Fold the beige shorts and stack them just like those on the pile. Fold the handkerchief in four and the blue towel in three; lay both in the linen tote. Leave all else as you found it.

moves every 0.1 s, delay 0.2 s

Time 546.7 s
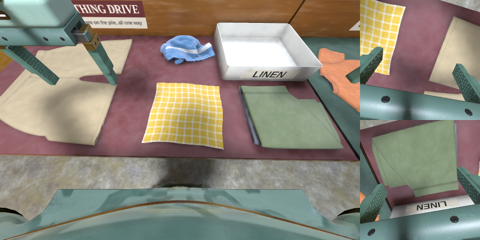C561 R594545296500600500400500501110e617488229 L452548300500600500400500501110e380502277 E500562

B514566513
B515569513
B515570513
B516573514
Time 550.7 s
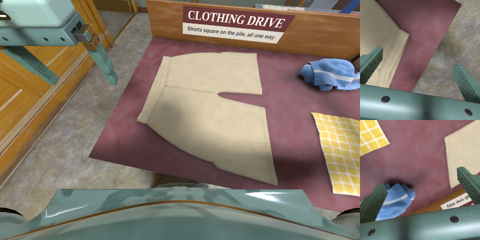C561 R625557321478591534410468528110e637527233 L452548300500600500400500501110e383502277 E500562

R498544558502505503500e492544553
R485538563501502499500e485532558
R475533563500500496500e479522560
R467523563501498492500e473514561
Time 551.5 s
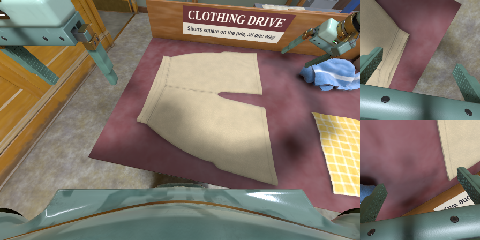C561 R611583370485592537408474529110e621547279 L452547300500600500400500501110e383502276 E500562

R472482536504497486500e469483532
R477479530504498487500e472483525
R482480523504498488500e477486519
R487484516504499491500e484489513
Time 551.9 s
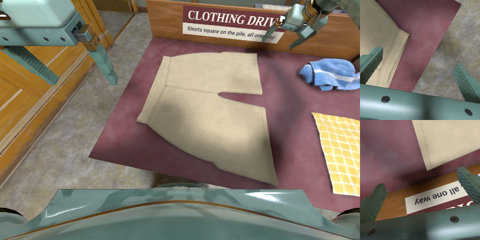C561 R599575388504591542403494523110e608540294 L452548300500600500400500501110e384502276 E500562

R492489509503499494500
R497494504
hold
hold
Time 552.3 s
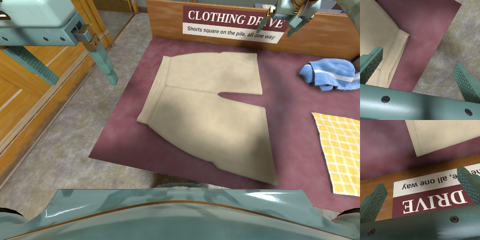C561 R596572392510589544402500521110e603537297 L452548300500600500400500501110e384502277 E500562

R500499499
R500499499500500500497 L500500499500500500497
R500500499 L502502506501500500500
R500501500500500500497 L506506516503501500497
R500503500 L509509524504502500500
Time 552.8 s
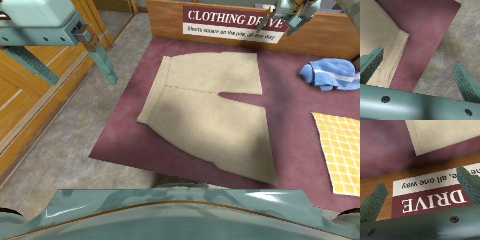C561 R596572392510589544402500521107e603537297 L452548300500600500400500501107e384502277 E500562

R500503500500500500495 L511511529504502499495
R500503500 L512512533505502499500
R500503501500500500495 L513513536506502499495
R500504501 L514515540507503499500
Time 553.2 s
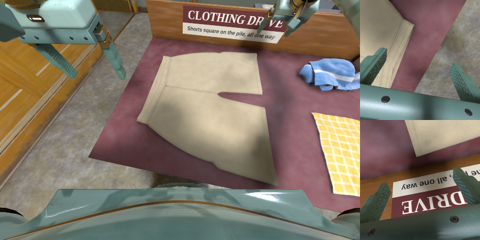C561 R596573392510589544402500521099e603538297 L457553313501600506400501503099e388505284 E500562

R500504500500500500494 L515516543508503499494
R500504500 L517516546508503499500
R501504501500500500494 L518517547508503499494
R501505501 L518518548508503499500
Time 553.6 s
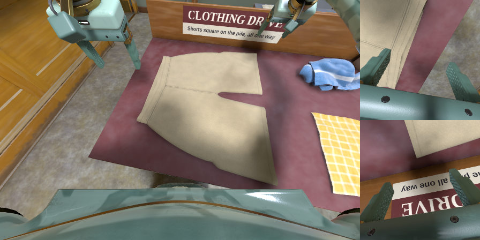C561 R596575392510589544402500521088e603539298 L462559328502599514400501507088e395511293 E500562

R500505501500500500494 L517518549509504499494
R500504500 L518517550509504499500
R500504500500500500495 L518517549508503499495
R500505501 L517517547508503499500
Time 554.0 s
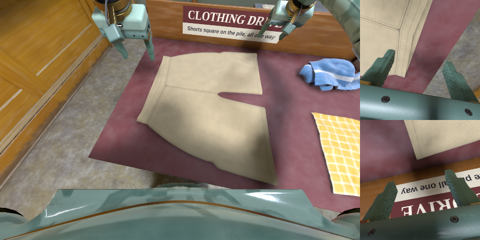C561 R596578393510589544402500521076e602540298 L471567351505597526401501513076e405519302 E500562

R500505501500500501495 L517516545509503499495
R500503500 L516515543508503499500
R500503500500500500497 L515513541507503499497
R500503500 L514512538507503499500
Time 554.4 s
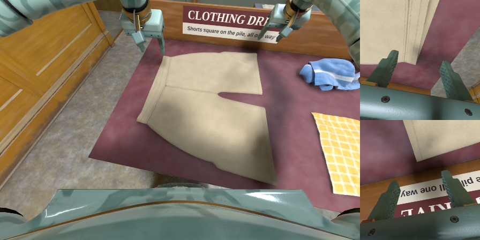C561 R596580393509589544402500521066e602541298 L477574368506594534401501516066e416528308 E500562

R500503500500500500497 L512511534507502499497
R500502500 L511510529506502499500
R500502500 L509508525505502500500
L506505517504501500500
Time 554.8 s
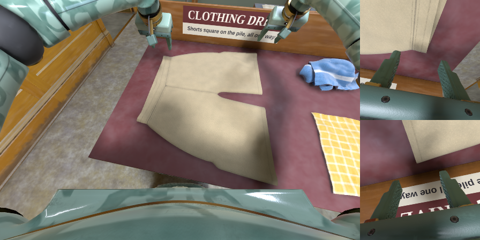C561 R596581394509589544402500521060e601541298 L483580384509591541402501520060e427534311 E500562

hold
hold
R500499499
hold
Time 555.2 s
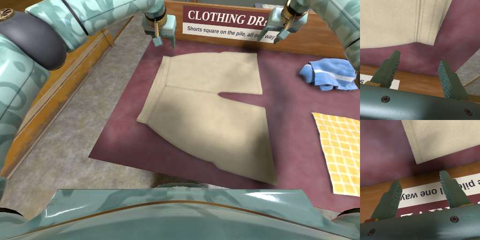C561 R596582394509589544402500521060e601542298 L485582389509589544402500521060e431536311 E500562

L500499500
R500501500 L500500501
R500506503 L500505503
R499512506 L500512506
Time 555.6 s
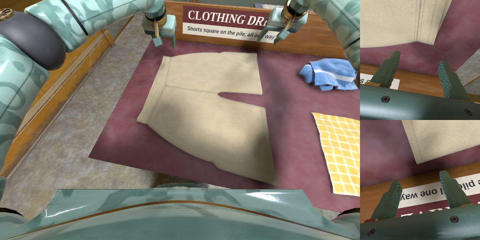C561 R596582394509589544402500521060e601542298 L485582389509589544402500521060e431536311 E500562

R498517509 L500517509
R498519510 L500520510
R499521511 L499522511
R498522511 L500522511
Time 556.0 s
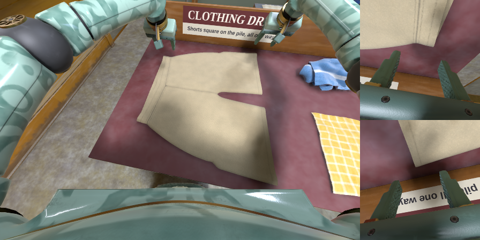C561 R596588397509589544402500521060e596544301 L485588392510589544402500521060e435540312 E500562

R498522511 L500521511
R498520511 L499520510
R499516509 L499516508
R498512506e461493510 L500512506
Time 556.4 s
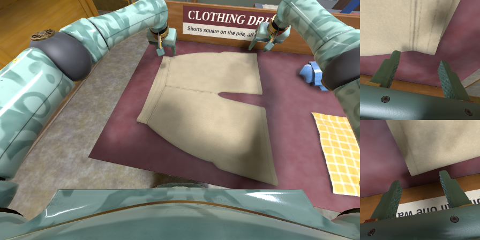C561 R595599402509589544402500521060e585546306 L485598398510589544402500521060e442545311 E500562

R499506502e475496505 L500505503
Re490498502 L500501500
Re497499500
Re500500499
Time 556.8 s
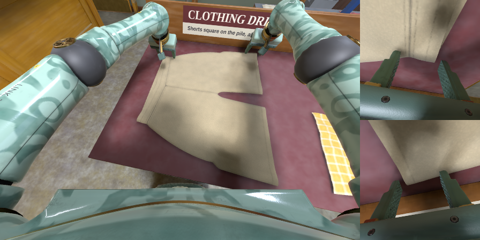C561 R595602404510589544402500521060e574544309 L485601399510589544402500521060e446546311 E500562

R500499499e500500498
Re500500498
hold
hold
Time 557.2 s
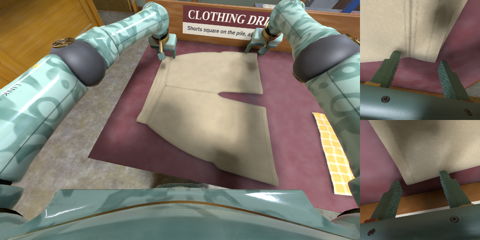C561 R595602404510589544402500521060e574544309 L485601399509589544402500521060e446546311 E500562

hold
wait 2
L500498500
hold
hold
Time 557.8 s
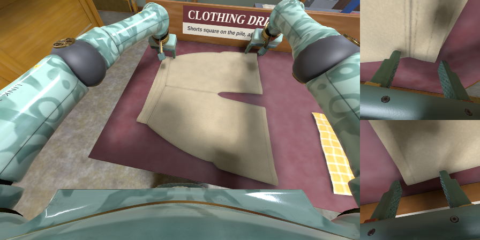C561 R595602404510589544402500521060e574544309 L485601399509589544402500521060e446546311 E500562

L500499499
hold
L500500499
R500501499 L500501499
R500502499 L500503499
R500503499 L500503500
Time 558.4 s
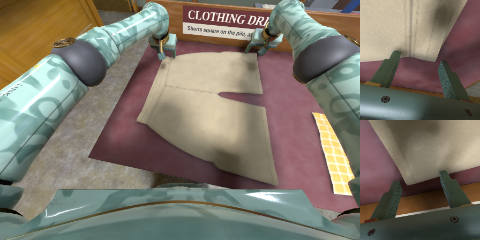C561 R595602404510589544402500521060e574544309 L485602399509589544402500521060e446547311 E500562

R500503499 L500503499
R500503499 L500503499
R500502499 L499503499
R500502499 L500503499
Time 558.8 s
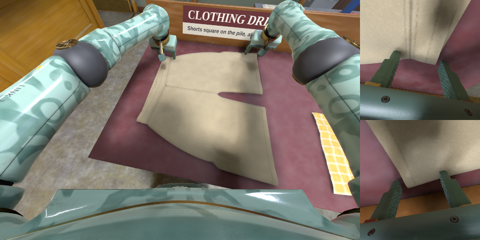C561 R595604404510589544402500521060e575545309 L485603399510589545402500521060e447547311 E500562

R500502499 L499503500
hold
R500501500
R500501500500500499500
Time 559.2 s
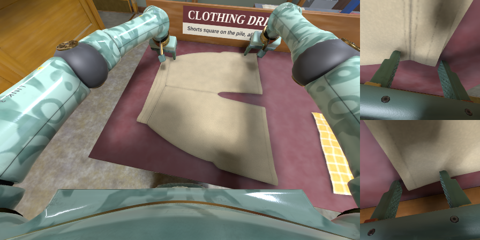C561 R595604404510589544402500522060e575546309 L485603400510589545402500521060e447548311 E500562

hold
Re504501499
hold
R500501500501500500500
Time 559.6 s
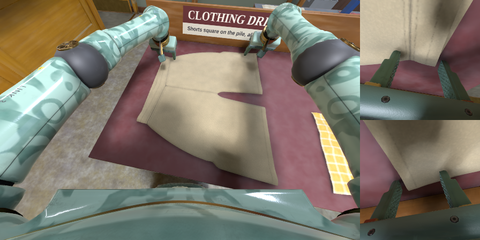C561 R595604404510589545402500522060e575546309 L485603400510589545402501521060e447548311 E500562

R500501500503500499500
R500502500503500499500
R501503499502500500492 L500503499500500501492
R499503500 L500503499
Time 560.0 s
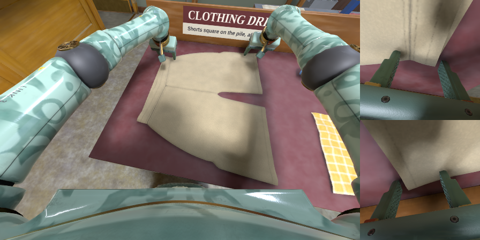C561 R595605404510587547402500522060e584549306 L485604400510589545402501521060e447548311 E500562

R498502500500500499485 L502503499500500500486
R498502500 L502502499
R497503500499500499492 L503503499499500501492
R496503501 L504503499
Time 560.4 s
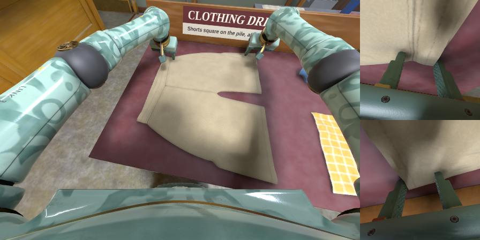C561 R594605404510587548402500522045e585549306 L486604400511589545402501521045e447548311 E500562

R497503501499500499493 L504503499500500501493
R495503501 L504503499
R497503500500500500492 L504503499500500501492
R496503501500500500500 L505503499
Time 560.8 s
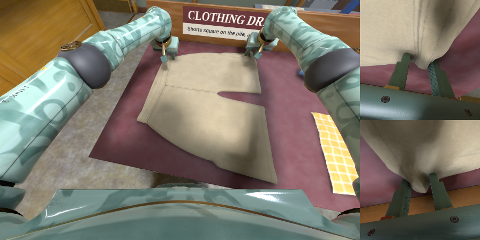C561 R592605405511587548402500521030e583549307 L488604399510589545402501521031e448548311 E500562

R497503501499501499492 L504503499499500501492
R495503501 L505503499
R497503500500500500494 L504503500500500500494
R496503501 L505503499
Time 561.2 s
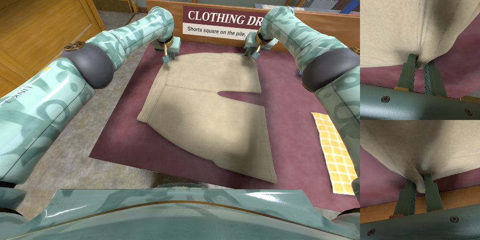C561 R590605405511587548402500522015e582549307 L490604399510589544402500521015e451548310 E500562

R496503501499500500495 L504503499500500500494
R495503501499500499495 L504503499500500500494
L504503499499500500495
R499503500500500500500
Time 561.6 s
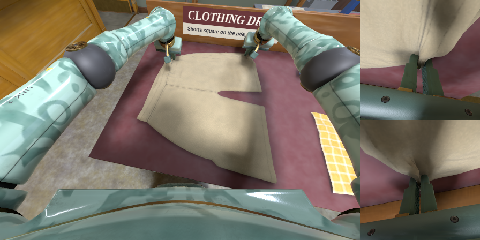C561 R589605405511587548402500522005e581549307 L491604398510589545402500521009e451548310 E500562

hold
R499503500500500500490
L501503500500500500500
hold
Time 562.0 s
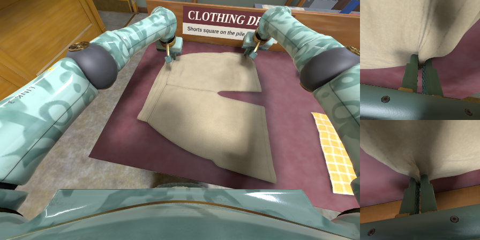C561 R588605405511587548402500522004e581549307 L492604398510589544402501521008e453548310 E500562

L500503500
hold
hold
R500494497499500501500 L499498499502500500500
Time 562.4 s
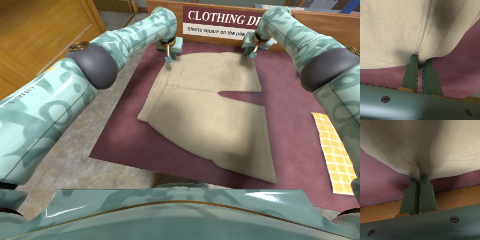C561 R588605405511587548402500522004e581549307 L492604398510589545402501521008e452548310 E500562

R499485494 L498494496503500500500
R499476492 L498489494503500500500
R498473489 L498485492
R498473488 L498483491501500500500
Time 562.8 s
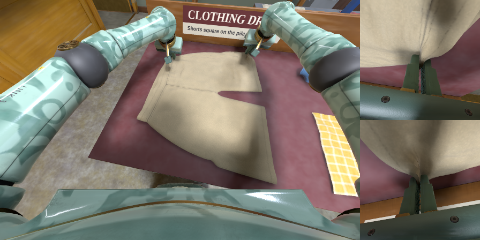C562 R588599403510587548402500522004e588547305 L491601397510587548402500521006e445547311 E500562

R498472487501499499500 L498483491
R497471485 L497482490501500499500
R497470482501500500500 L497481488
R496469480 L497481487501500500500
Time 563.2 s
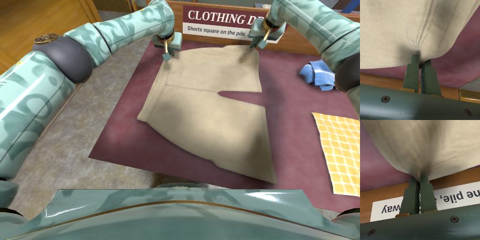C561 R587588398511587549402500521004e597544300 L491594393511587549402500522006e437544311 E500562

R496469479501500500500e520485488 L497481487501500500500
R495470478501500500500 L497482486501500500500
R495470476501500500500 L496482484501500500500
R495470475501500500500 L496482483501500500500e483487498
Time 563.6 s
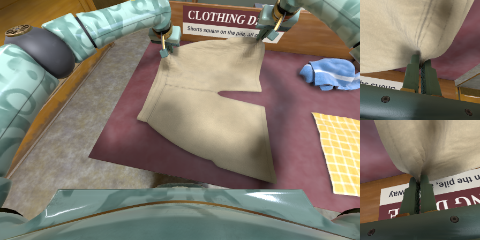C561 R585575389511586550402500521004e606538295 L489586388511586550402500522006e429540311 E500562

R495470474501500499500 L496483483501500500500
R495471472501500499500 L497483483501500500500
R494471471501500500500 L496484482501500500500
R494472471501500500500 L496484482501500499500
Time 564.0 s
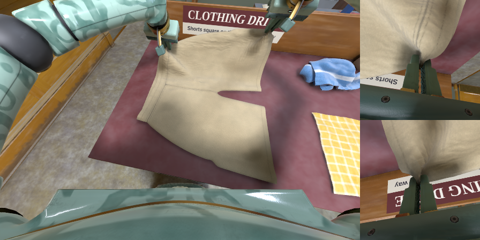C561 R583562378512585552402500521004e613533289 L488579381511585552402499522006e422535310 E500562

R493474470501500500500 L496484481502500499500
R493475470501500500500 L496485481
R494475469501500500500 L496486481501500500500
R494476469501500500500 L496486481501500500500
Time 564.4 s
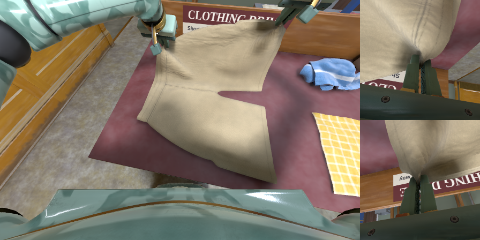C561 R580552366511583554402500521004e618528284 L486572373512583554402500522006e416531308 E500562

R493478468501500500500 L496487480501500500500
R493480468 L496488480501500500500
R493482468501500499500 L496489481501500500500
R493484468 L496490481
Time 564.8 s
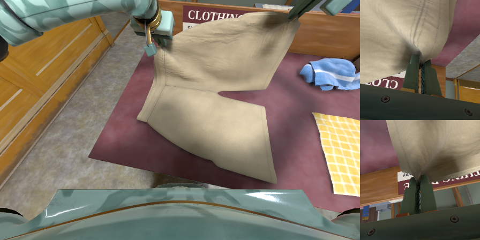C561 R577542353512582556402500521004e622523278 L484567365512582556402500522006e411528306 E500562

R493485469 L496491481501500500500
R493487470500500500500 L496493482
R493490471501500500500 L496494483501500500500
R494495473 L496497483
